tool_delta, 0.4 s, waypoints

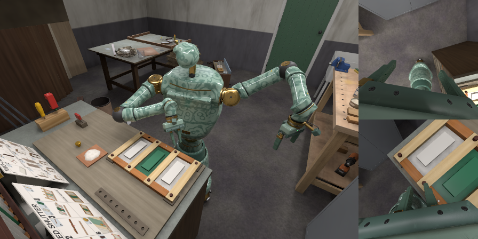R -3 720 738, 22 87 -44, -90 1 -44, 28. L 521 610 618, -1 100 0, -91 0 -42, 110. Base. Camera 827, 1 61 80, 100 -1 0

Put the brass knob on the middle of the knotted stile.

R500500500 L500500500 B461413499
